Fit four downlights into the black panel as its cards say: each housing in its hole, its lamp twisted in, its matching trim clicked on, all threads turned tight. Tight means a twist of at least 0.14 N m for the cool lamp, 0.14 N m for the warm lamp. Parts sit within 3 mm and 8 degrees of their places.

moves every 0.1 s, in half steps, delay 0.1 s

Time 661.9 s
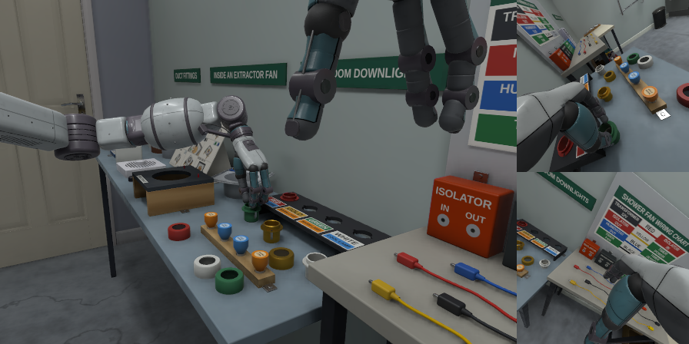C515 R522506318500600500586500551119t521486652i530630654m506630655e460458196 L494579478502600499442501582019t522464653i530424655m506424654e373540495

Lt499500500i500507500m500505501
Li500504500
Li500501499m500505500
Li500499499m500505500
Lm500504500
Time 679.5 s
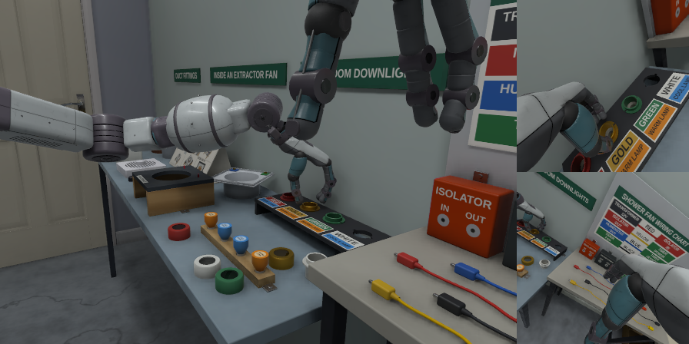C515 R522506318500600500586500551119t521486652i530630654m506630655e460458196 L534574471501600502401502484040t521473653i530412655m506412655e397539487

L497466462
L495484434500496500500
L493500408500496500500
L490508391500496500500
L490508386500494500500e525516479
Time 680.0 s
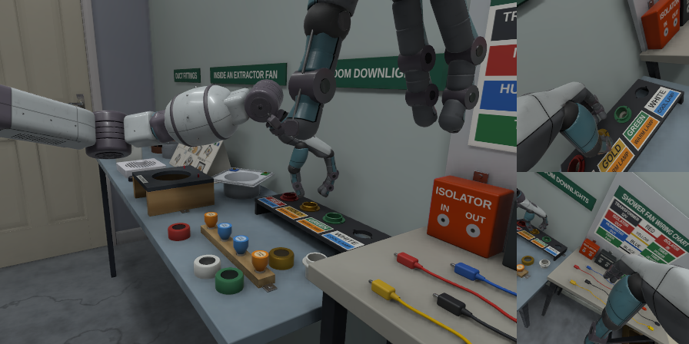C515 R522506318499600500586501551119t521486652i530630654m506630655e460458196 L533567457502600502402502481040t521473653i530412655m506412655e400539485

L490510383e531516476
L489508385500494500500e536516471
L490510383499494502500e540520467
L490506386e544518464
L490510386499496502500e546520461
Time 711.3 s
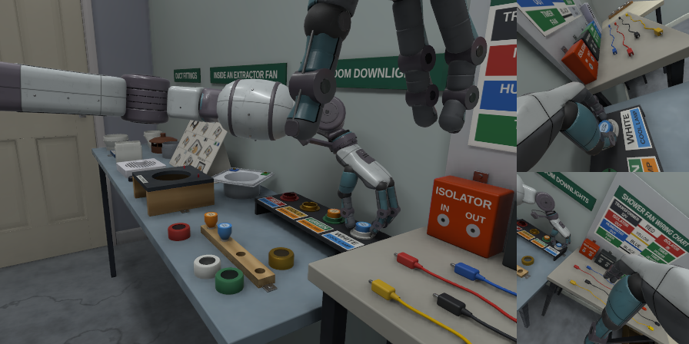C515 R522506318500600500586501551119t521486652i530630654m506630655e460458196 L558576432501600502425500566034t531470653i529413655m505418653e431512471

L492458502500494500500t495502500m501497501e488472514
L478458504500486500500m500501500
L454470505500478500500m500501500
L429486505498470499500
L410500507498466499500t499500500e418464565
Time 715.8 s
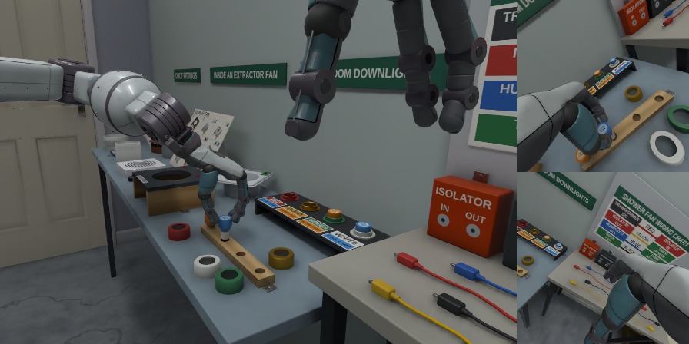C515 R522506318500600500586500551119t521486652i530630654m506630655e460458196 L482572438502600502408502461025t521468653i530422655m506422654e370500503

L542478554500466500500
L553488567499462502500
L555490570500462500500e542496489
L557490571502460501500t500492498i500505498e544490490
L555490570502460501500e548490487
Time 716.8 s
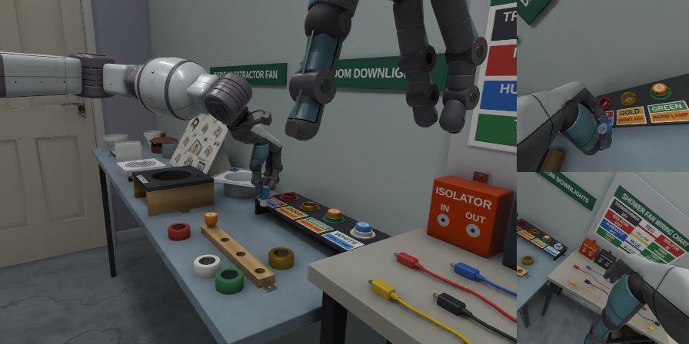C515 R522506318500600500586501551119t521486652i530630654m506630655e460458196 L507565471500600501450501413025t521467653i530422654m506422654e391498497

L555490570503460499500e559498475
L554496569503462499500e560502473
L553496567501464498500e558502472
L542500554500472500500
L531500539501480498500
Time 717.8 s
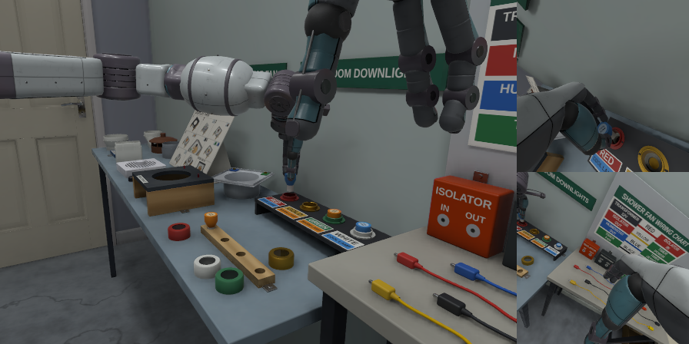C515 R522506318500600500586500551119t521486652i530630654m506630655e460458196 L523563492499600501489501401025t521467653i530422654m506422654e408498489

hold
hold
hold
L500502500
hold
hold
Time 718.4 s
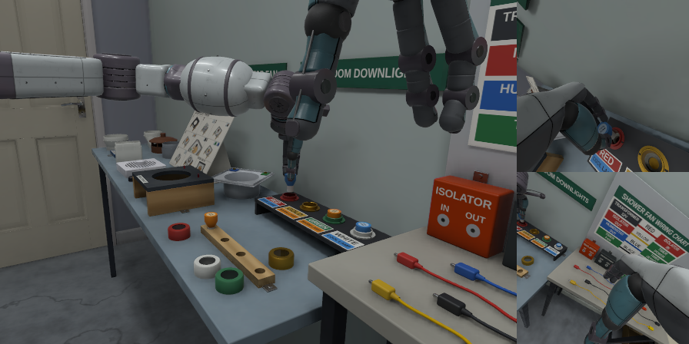C515 R522506318500600500586500551119t521486652i530630654m506630655e460458196 L523563492500600501489501401025t521467653i530422654m506422654e408499489

hold
L498512499503500499500t502493499m500503499
L498526499504500500500
L498536499
L500536500
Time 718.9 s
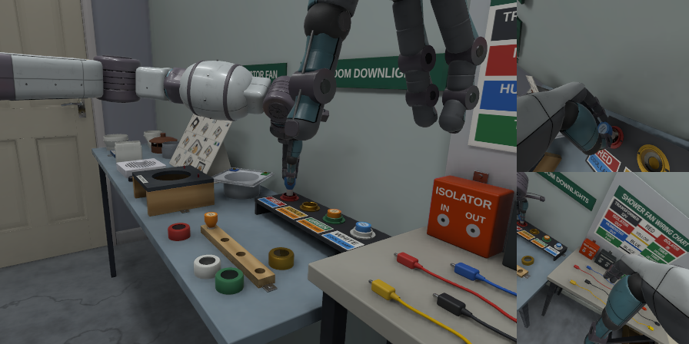C515 R522506318500600500586500551119t521486652i530630654m506630655e460458196 L522568492499600503489503401025t522467653i530422654m505423654e408501489

L500536500e504510497
L500538500
L500534500
L500532500
L502518501
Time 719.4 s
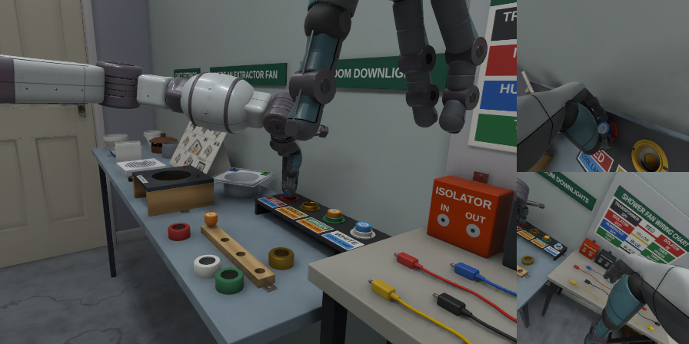C515 R522506318500600500586500551119t521486652i530630654m506630655e460458196 L522575492500600503489503401024t522467653i530422654m505423654e408504488

L500518500t500492498
hold
hold
L500516500497514501500t501486497i499509498m501503499
L500516500496530500500t502477494i499515496m501506498
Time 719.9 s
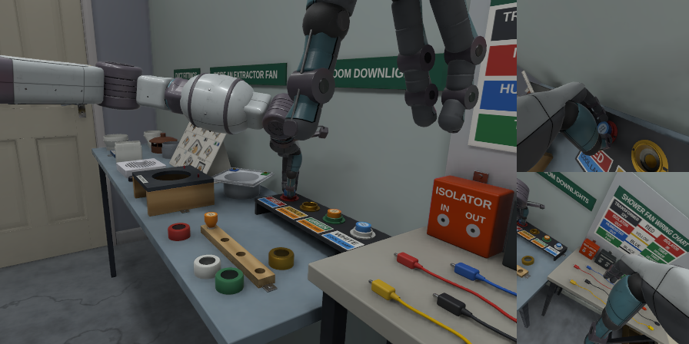C515 R522506318500600500586500551119t521486652i530630654m506630655e460458196 L522576492500600503486503401024t522467653i530422654m506423653e408504489

L500516500496548500500t502475493i499516495m501507498e455498526
L498516499497560501500i500516495e446494528
L498516499497566501500e442496528
L498516499497566501500e443502526
L498516499497566501500e447504524
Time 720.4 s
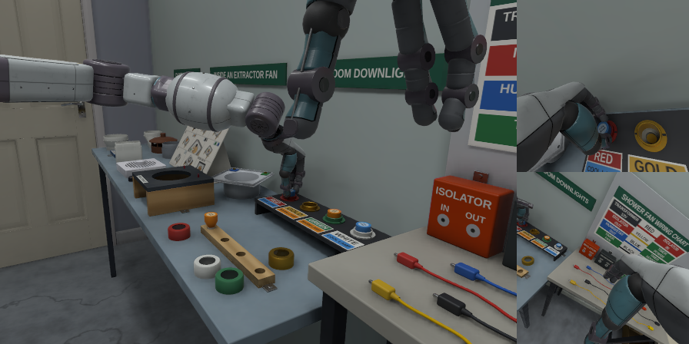C515 R522505318500600500586500551119t521486652i530630654m506630655e460458196 L523576492500600502446502416023t522466653i530423654m506424653e398503494

L498516499499568502500e448504520
L498516499500568500500e455504517
L498516499498568499500e461504513
L496516498497568501500
L498516499497568501500
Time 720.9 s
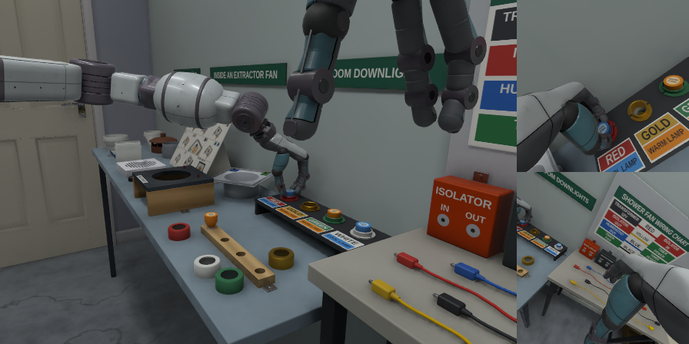C515 R522506318500600500586500551119t521486652i530630654m506630655e460458196 L522576491500600502409501459023t522467653i530423654m506424653e387502498

L497516501497566501500
L497516501497564501500
L497516501499564502500
L496516500499564502500e514526494
L496516500499566502500
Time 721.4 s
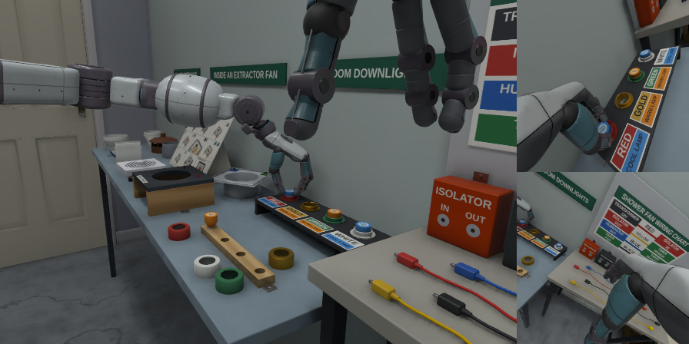C515 R522506318500600500586500551119t521486652i530630654m506630655e460458196 L522576491501600502402501519022t523466653i530423654m506424653e385506499

L496516500499566502500
L496516500498558504500t497476492i499517494m500504499
L496514498498548504500
L495514497499530502500t491478493i500519494
hold
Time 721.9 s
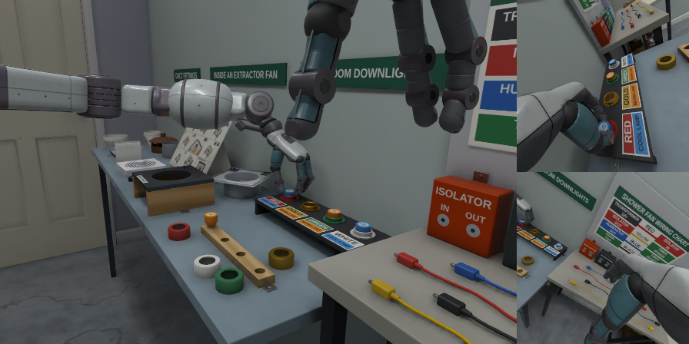C515 R522506318500600500586500551119t521486652i530630654m506630655e460458196 L522576492502600501418501558020t531464652i528420655m505427652e392513496

L496514495501506503500t487478493i501520493m501501500
L496514495
Lt485479493
Lt494488497i501513497
L496510498t498498500i500502500m500501500
L496506498499504502500t500501500i500499500m500499500
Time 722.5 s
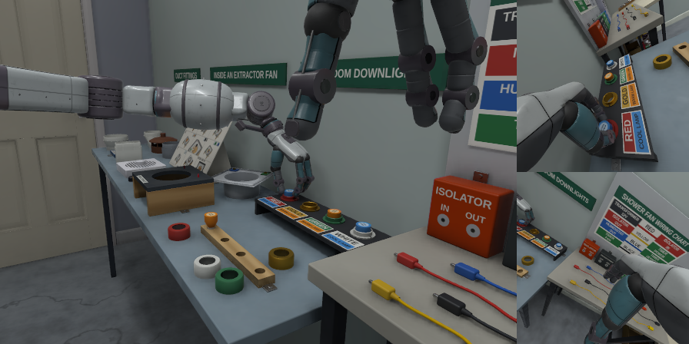C515 R522506318500600500586500551119t521486652i530630654m506630655e460458196 L522576492502600501419501558021t532464653i529420655m505427653e392513495

L498504499500502500500
L498502499500500500500t499501500i500499500m500498500
L498500499m500498500
L498498499t498504500i500496500m500494501e502492501
L501496498t493510500i500492499m500485501
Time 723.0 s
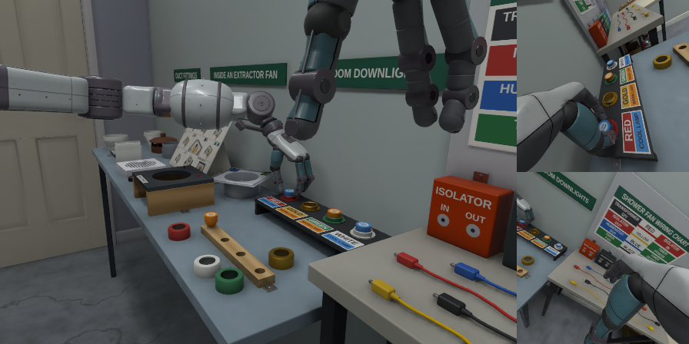C515 R522506318500600500586500551119t521486652i530630654m506630655e460458196 L522576492502600501419501558024t533466653i528417655m505425652e392513496

L501488498500500500500t491512500i501489499m501482501
L500470500t493507500i501493500m501487501
L494458499500494500500t496502500i501498500m501495501
L483456489500486500500t498499500m500500501
L467470478500478500500t498499500i500501500
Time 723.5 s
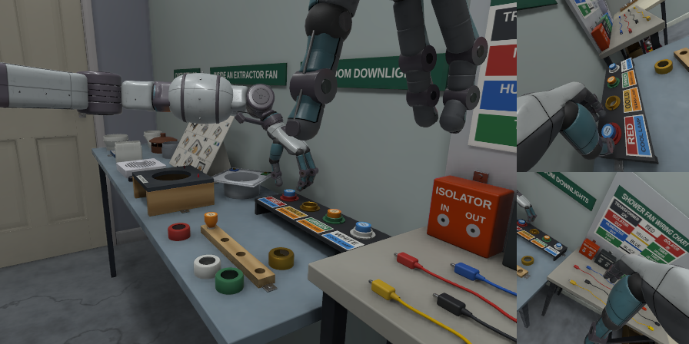C515 R522506318499600500586501551119t521486652i530630654m506630655e460458196 L522570491501600501417501556049t523477653i530407654m506407654e391510496

L447486463498470499500e420470527
L431500454498464499500
L426504447498462499500
L425504444498462499500
L425506444498460499500
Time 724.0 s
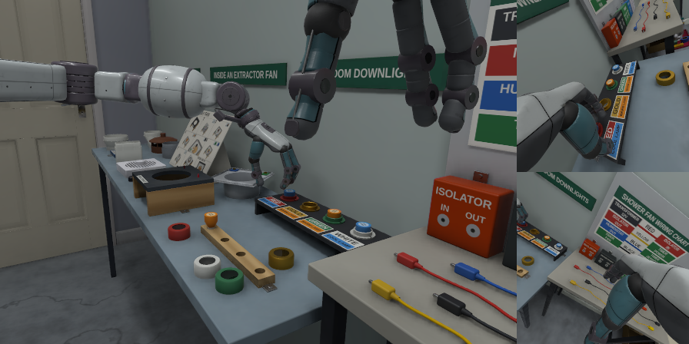C515 R522506318499600500586500551119t521486652i530630654m506630655e460458196 L505568480502600502404501527047t522476653i529408654m506408654e369502503

L425506444498460499500e429484510
L423506445497460501500e435490506
L424504446497462501500e444498504
L424506446497460501500e451504503
L424508446500460500500e461504502
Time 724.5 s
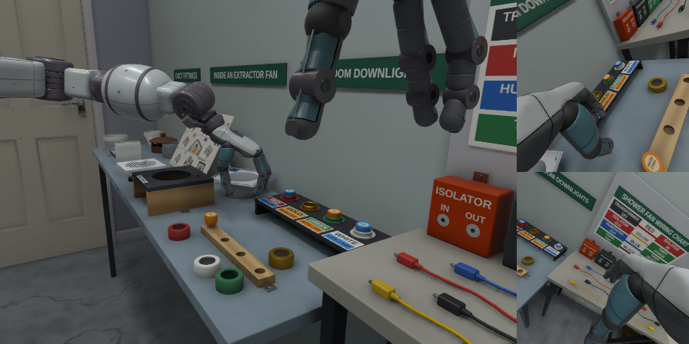C515 R522506318499600500586500551119t521486652i530630654m506630655e460458196 L488569467503600502400503496047t522476653i529408654m506408654e355500505

L428506448500462500500
L437502453500466500500
L450504462499474502500
L466504475499482502500
L483502489
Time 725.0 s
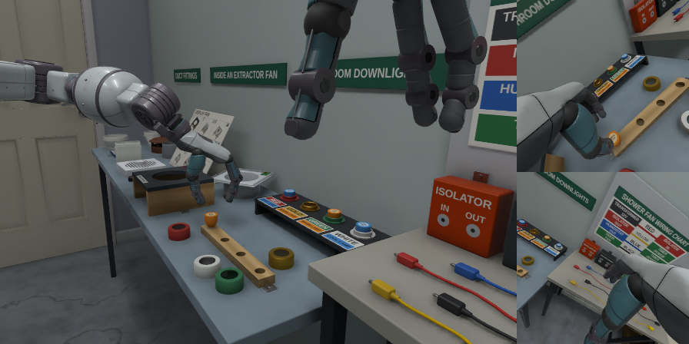C515 R522506318500600500586500551119t521486652i530630654m506630655e460458196 L472570456503600502405504468047t522476653i529408654m506408654e347502505

hold
hold
L503514499499500502500m500501500
L503528499t500497500i500504500m500504500
L500540500t500496500m500505500
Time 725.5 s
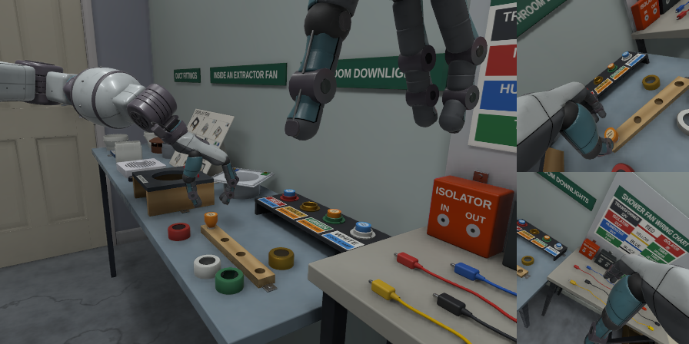C515 R522506318500600500586500551119t521486652i530630654m506630655e460458196 L471571455502600502406503465047t522476653i529408654m506409654e347503505

L500538500i500504500m500505500e505510498
L500532500500498500500t500497500i500504500m500505500e507504499
L500522500t500497500i500504500m500505500e505506498
Li500504500m500505500e500506500
Lt500497500i500504500m500505500
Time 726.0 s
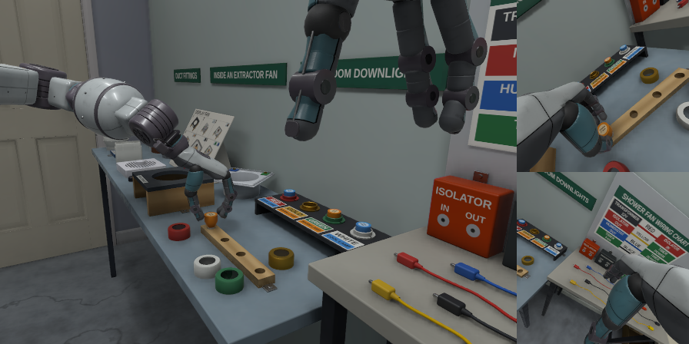C515 R522506318500600500586500551119t521486652i530630654m506630655e460458196 L471579455502600502406502465033t522470653i529416654m506418654e348506505

L500500500t500497500i500504500m500505500
Lt500497500i500504500m500505500
Lt499496500i500504500m500502500
Lt499501500i500504500m500499500
Lt499500500i500499500m500501499
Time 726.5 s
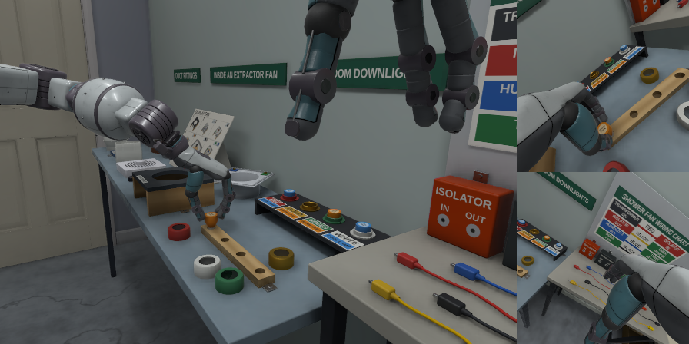C515 R522506318500600500586500551119t521486652i530630654m506630655e460458196 L471579455502600502407502465026t522468653i529421654m506422655e348506505

Lt500496499i500501499m500503499
Lt501492499i500502499
Lt501493499
hold
Li500503499m500503499
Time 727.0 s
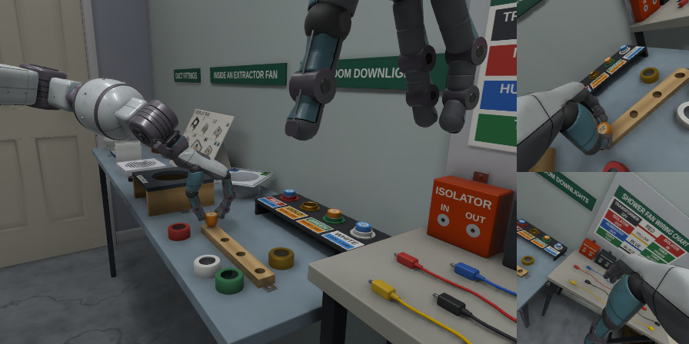C515 R522506318500600500586500551119t521486652i530630654m506630655e460458196 L471579455502600502407502465025t522467653i529421654m506422655e348506505

hold
hold
L500498500
hold
hold
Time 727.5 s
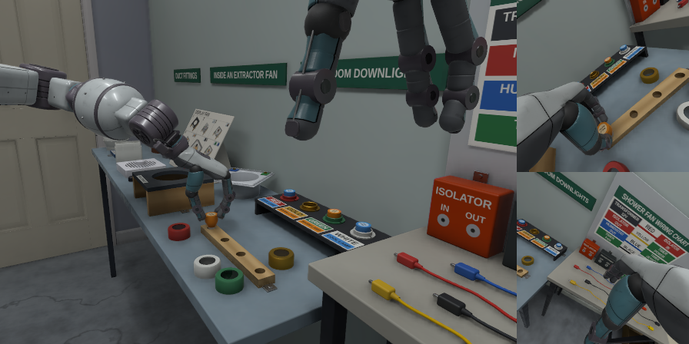C515 R522506318499600500586501551119t521486652i530630654m506630655e460458196 L471579455502600502407502465025t522468653i529421654m505422655e348506505

hold
L500482500
L502462501
L508450502500490500500t500494499
L518454505500480500500
L543464509500472500500t500493499i500503500e560486498
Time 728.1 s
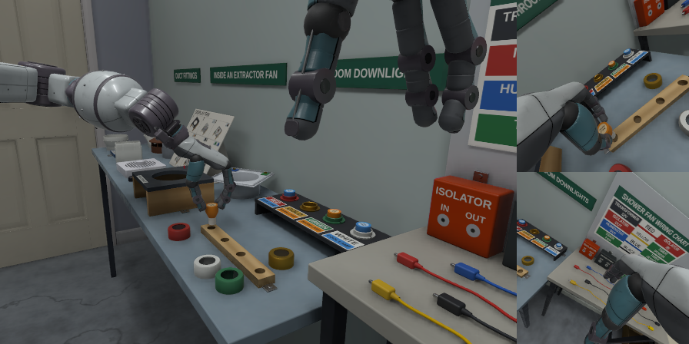C515 R522506318500600500586500551119t521486652i530630654m506630655e460458196 L472571455502600502409503459025t522468653i529421654m505422655e350504505

L564478516501466503500e583490497
L580488520501462503500i500504499e602494491
L585490523500462500500t500493498m501504499e600498487
L585488523500462500500e603500480
L584488522502460501500e603498478
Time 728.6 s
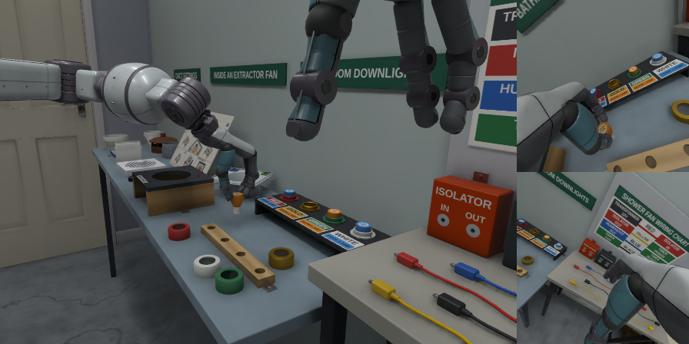C515 R522506318499600500586501551119t521486652i530630654m506630655e460458197 L491566460500600501426501432025t522467653i530422654m506423655e372502502

L584488520502460501500e603498473
L586490521503460499500e600498470
L586490521501460498500e598500464
L585490523500460500500e596500460
L585492523500460500500e593500457
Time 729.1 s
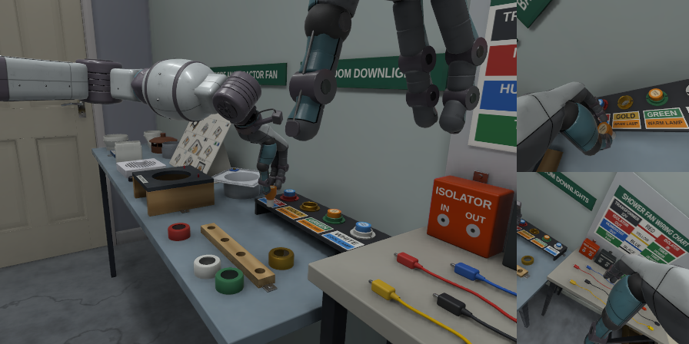C515 R522506318500600500586501551119t521486652i530630654m506630655e460458197 L512563466500600501454500411025t522467653i530422654m506423655e397502494

L585496523502462501500e597500450
L584498522503462499500e594502446
L580498520503464499500e586502446
L563500518501470498500
L545500513501478498500
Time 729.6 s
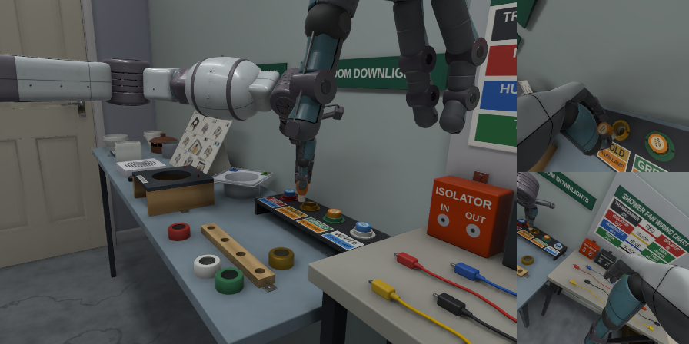C515 R522506318500600500586501550119t521486652i530630654m506630655e459458197 L532563471499600500484500401025t522467653i530422654m506423655e419502482

L523500508
hold
hold
hold
hold
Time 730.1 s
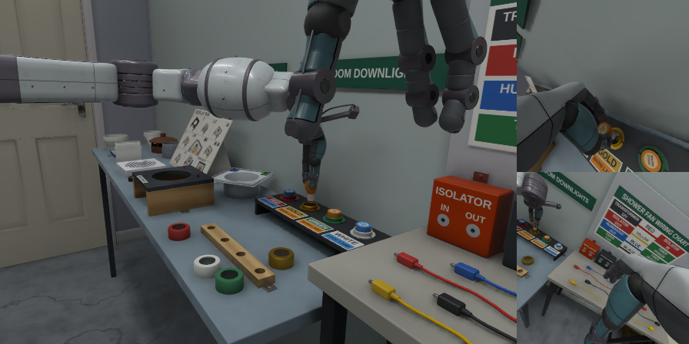C515 R522506318500600500586500551119t521486652i530630654m506630655e459458196 L535563472500600501489501401025t522467653i530422654m506423655e422503479

L500514500504500502500
L500528500506500501500
L500540500
L500538500
L500538500e505512496
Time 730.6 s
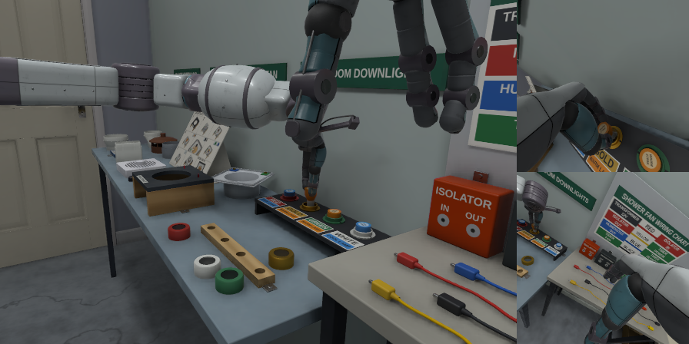C515 R522506318499600500586501551119t521486652i530630654m506630655e460458196 L535569472499600504489503401025t522467653i530422654m506423655e423506479

L500538500
L500534500
L500534500
L500520500
hold
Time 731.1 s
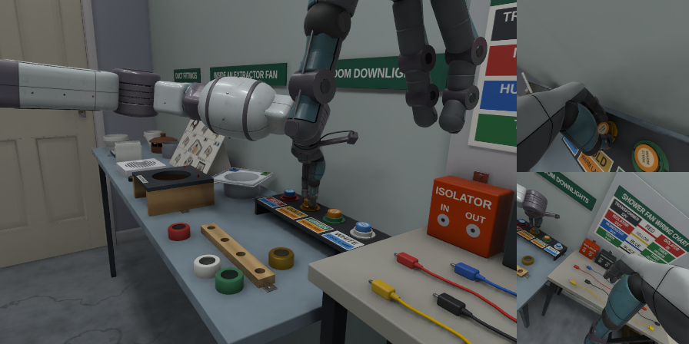C515 R522506318500600500586500551119t521486652i530630654m506630655e460458196 L535575472500600504489504401025t522468653i530422654m506423654e423508478

hold
hold
L500518500497512501500t501486497i500507498m500505498
L501518498496528500500t502477494i500512496m500508497
L500518500496548500500t502475493i500514496e454498535
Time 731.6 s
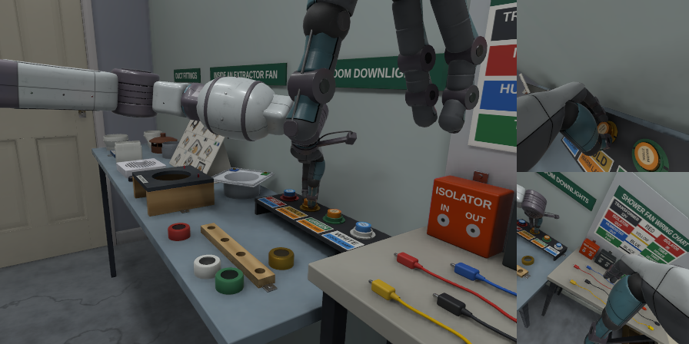C515 R522506318500600500586500551119t521486652i530630654m506630655e460458196 L535575472500600503480503402023t522467653i530423654m506424653e421509480

L500518500496560500500e451494537
L498516499497566501500e443494540
L498516499499566502500t501475493e442498537
L498516499499568502500e444504533
L498516499497568501500e448504529
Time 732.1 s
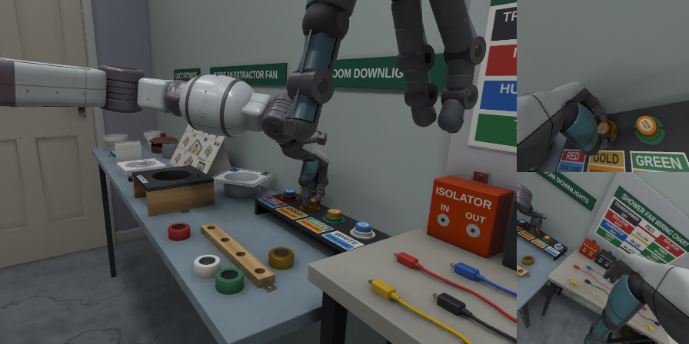C515 R522506318500600500586500551119t521486652i530630654m506630655e460458196 L535576472500600503437502422022t523466653i530423654m506424653e411506487

L498518499497568501500e450506526
L497518501498566499500e456506522
L498516499498568499500e463504519
L497516501497568501500
L497516501499568502500
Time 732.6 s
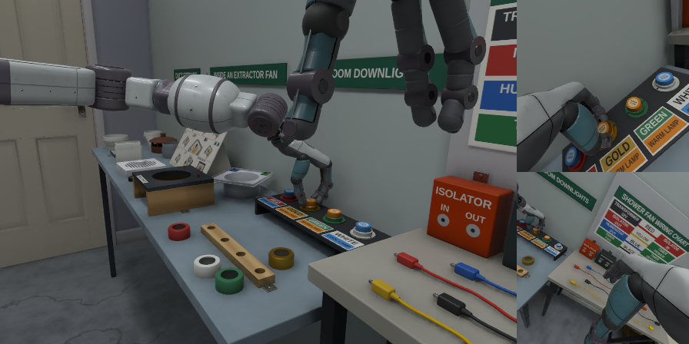C515 R522506318500600500586500551119t521486652i530630654m506630655e460458196 L534576471501600502403501476022t523466653i530423654m506424653e399506493

L497516501499566502500
L497516501499566502500
L497516501499568502500
L497516501499568502500
L497516501498566504500e529532484
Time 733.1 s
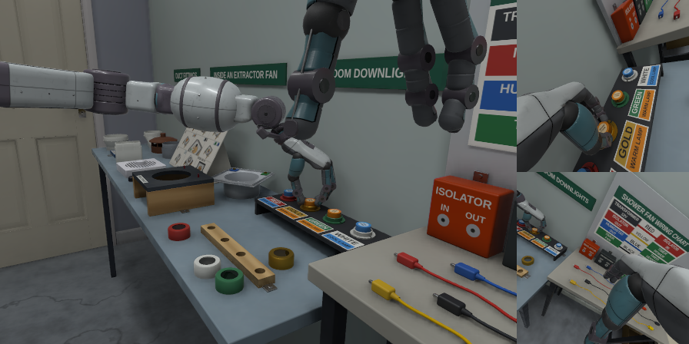C515 R522506318500600500586500551119t521486652i530630654m506630655e460458196 L534576471501600503405500532022t526466653i530422654m505425653e398510493

L497516501498556504500t497476493i499516495e527526483
L496516498499544502500t493478493e526520485
L496516495499526502500
Lt488478493i500518494m501504499
hold
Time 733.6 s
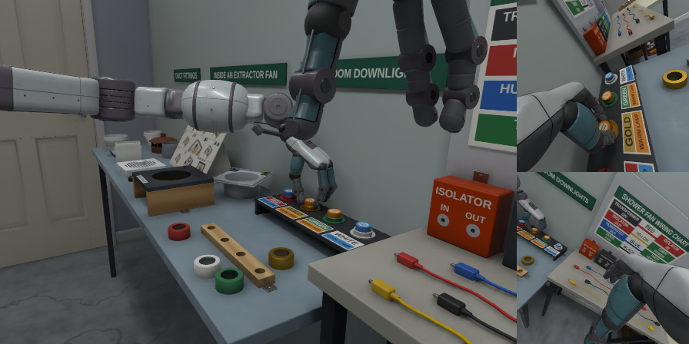C515 R522506318500600500586500551119t521486652i530630654m506630655e460458196 L534576472502600501419501558019t532464653i529421654m505427653e403513491

Lt486479493i501518494m501503499
hold
L496514498t493489497i501509497m501502499
L496510498t501500500i499500500m500501500
L498508499499502502500t500501500i499500500m500499500
L500504500500500500500i499500500
L500502500t498501500i500499500m500498500
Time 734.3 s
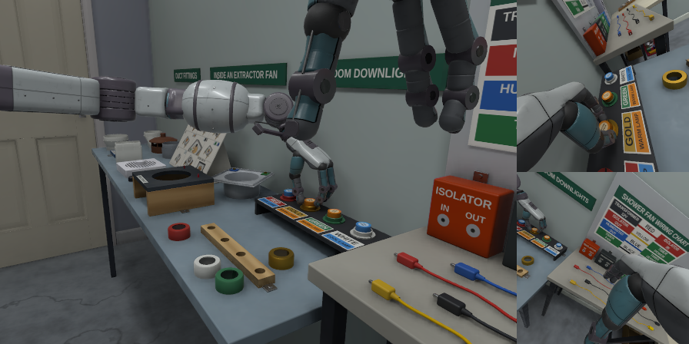C515 R522506318500600500586500551119t521486652i530630654m506630655e460458196 L534576472501600501418500558022t533465653i528419655m505427653e403513490

Lt498501500m500498500
L500498500t497505500i500496500m500493501
L501496498500500500500t492510500i501491500m500485501
L501484498t491513500i502488500m501482501
L498470499t493512501i501489500m501484501
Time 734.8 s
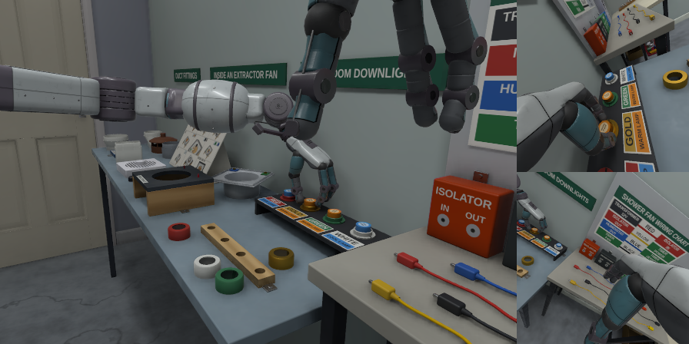C515 R522506318500600500586500551119t521486652i530630654m506630655e460458196 L534576472501600501418500558034t530471653i528414655m505419653e403513491

L497460494t496511501i501490500m500488501
L492464485500498500500t498510500i500491500m500490500
L485478465500496500500t499508500i500492500m500492500
L476498444500492500500t499504500e472484514
L466514423500492500500i500498500e472490514
